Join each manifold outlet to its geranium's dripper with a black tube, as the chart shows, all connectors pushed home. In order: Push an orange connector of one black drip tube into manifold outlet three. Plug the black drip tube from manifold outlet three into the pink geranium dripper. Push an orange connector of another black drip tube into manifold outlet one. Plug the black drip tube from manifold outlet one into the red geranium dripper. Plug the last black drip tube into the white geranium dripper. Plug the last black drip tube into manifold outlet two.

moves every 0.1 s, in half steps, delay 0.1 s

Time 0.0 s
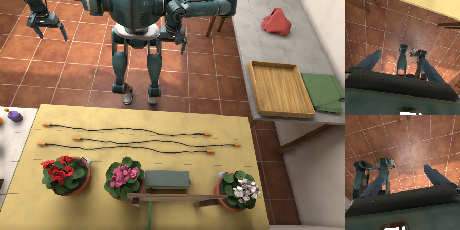C562 R369692452500600500400500497110e338645519 L518673425500600500400500498110e582632464

hold
B504501500
B513503500
B526506499
B538508499
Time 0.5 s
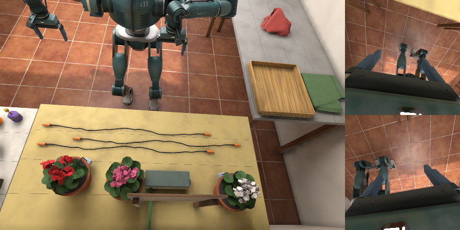C562 R371692447500600499400500497110e339645514 L519673420500600499400500498110e583632459

B548510499
B556512498
B560513498
B562514498
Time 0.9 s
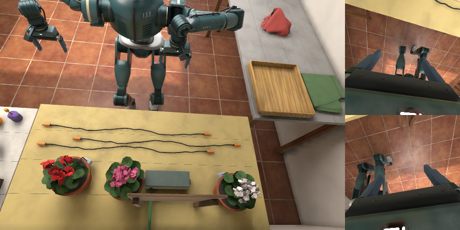C562 R375692427500600500400500498110e343645498 L524673400500600500400500499110e587632442

B560513499
B555512499
B548510499
B539509498
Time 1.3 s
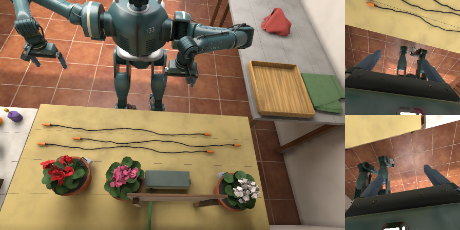C562 R381693402500600500400500498110e349645473 L529674374500600500400500499110e593632416

B527506499
B514503500
hold
hold
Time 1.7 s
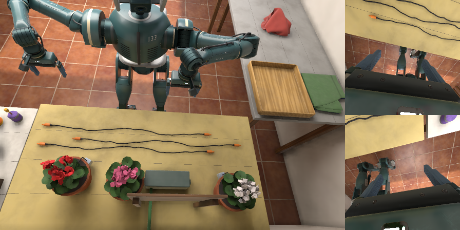C562 R383693392500600500400500498110e352645461 L531674364500600500400500499110e596632403

hold
hold
hold
hold
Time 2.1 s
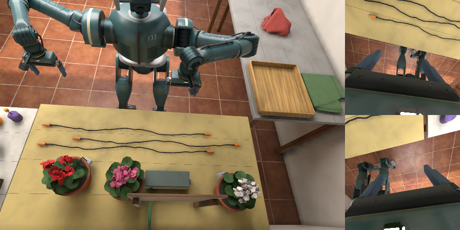C562 R383693393500600500400500498110e352645461 L531673365500600500400500499110e595632403

R499508490498508502496 L507510495498492498497
R497516475495518505488 L514524486495484495488
R496528459493528509500 L523540477493472493500
R493536449490538511490 L533552470491462491491
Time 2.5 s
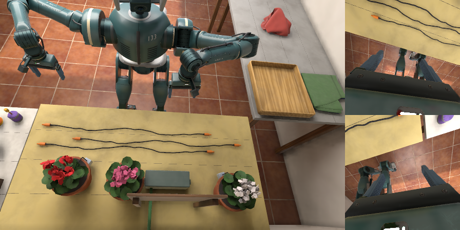C562 R382695389498600497400498507098e351645459 L533677363502600497400502491098e596633403

R492542440488546512500 L541560468488456488500
R491544438486548512490 L545562468486454486490
R490544440486548512500 L545562468488452486500e505512497
R490544444488550514490 L545562470488452488489e503510496
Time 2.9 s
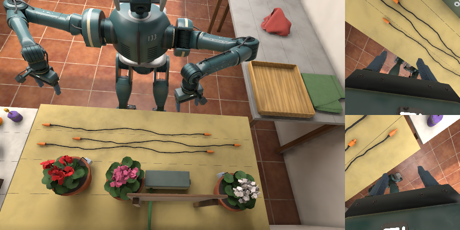C562 R380705375486599491411491545079e347658442 L544691355515598491412509454080e598637402

R488542446488550514500 L546562472486452488500
R487542448486550514490 L548562475486452486489
R489540452486550514500 L548560479488452486500
R490540454488548514490e520554444 L545560480488454486490
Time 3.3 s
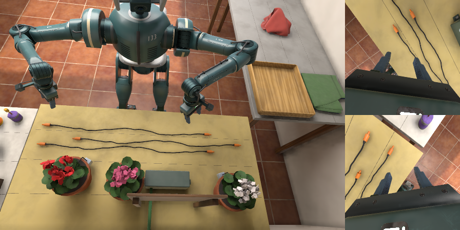C562 R378713365474596489432489572061e348674431 L553703350527596489431511428060e598640401

R490540454488548514500e520532446 L545558482486454486500
R490538456488548514489e519524450 L545558484486452488490
R492538460486548514500e519518454 L544558486486452488500
R491538462486548514491e521514454 L544556490486454486491
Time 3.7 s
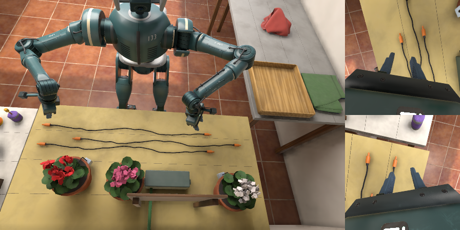C562 R376722354460591494468492594041e354684417 L564718346540591493467507406042e597645396

R493536467488546514500e521508454 L540554492488456486500
R496532471488542512497e520502458 L533548493490460488497e496536483
R497524477491530509500e514500470 L525536495491470493500
R500516486493520505500e511502479 L518524499495480495500
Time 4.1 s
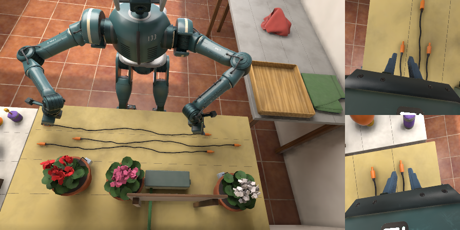C562 R375729348451587500496498600031e357685409 L570727344549587499493502400031e595650393

L508510499496490497500
hold
R500500500500500500500 L500500502
hold
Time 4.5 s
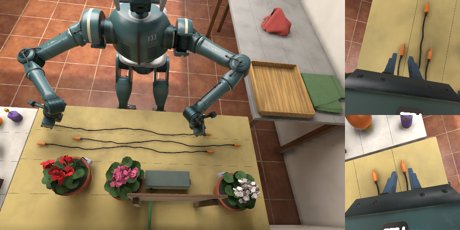C562 R375730346450587501502500600031e358686407 L572730344550587500500500400031e595652392

R500500500
hold
R496508501500500500492 L502506498500500500495
R492524503500498500500 L508518499500502500500
R487534504500496500492 L512528500500502500491e508522503
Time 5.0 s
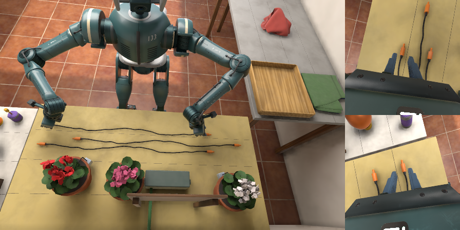C562 R374731346450587501502500600025e358686408 L572731344550587500500500400027e595653392

R485532504 L516532498e508526503
R486526502 L516530498e509526505
R486524500 L514524500500502500500e511526508
R490518501 L512518500e509520507
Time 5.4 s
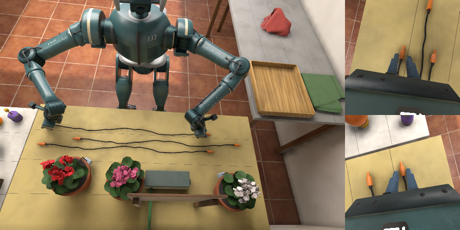C562 R372737347450587500501500600021e357687409 L575736344550587499499500400022e597657393

L510516499
L506514499
hold
hold
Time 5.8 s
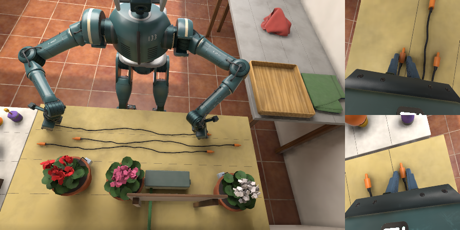C562 R371739347450587500501501600021e357687410 L577740344550587499498500400021e598660394

R496506501502500500479 L500504500500500500479
hold
hold
hold
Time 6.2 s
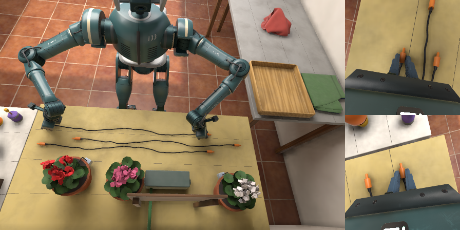C562 R371739347450587500500501600015e357687410 L577740344550587499498499400015e598660394

hold
hold
R504486503 L496484501
R512464500502498500500 L488464498
R534442487496490497500 L471442490500510500500
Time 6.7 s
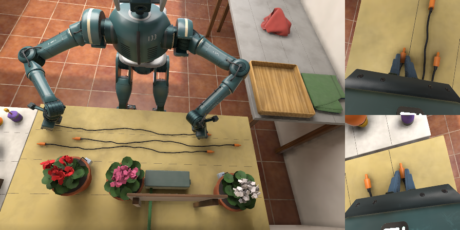C562 R371738347450587500500500600013e357687410 L577739344550587499498500400013e598660394

R556438474493478493500 L456434480500522500500
R572460462491464491500 L444448466502536500500e479470481
R581486453488454488500 L438472457502546500500e470480471
R590500450486450486500 L432488452500552500500e468484471
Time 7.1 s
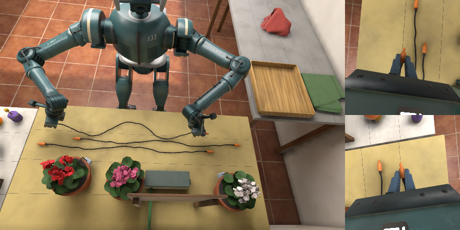C562 R382727342455588489485504599013e359685406 L569727340549587491483500402013e596655392

R596502453486448486500 L430494454500554500500
R599500458486448486500 L426494455500554500500
R603496460486448486500 L424494455500552500500
R606496465486448486500 L421494458498552502500
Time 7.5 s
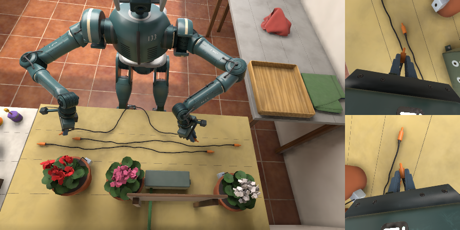C562 R402727333472590466450517585013e362687402 L553724330543587474446501416013e589652386

R607494471486448486500 L419494462498552502500
R611492475486450484500 L414494463500552502500e469490479
R612490480486450484500 L414492465500552500500
R611490486486448486500 L413492469500554500500
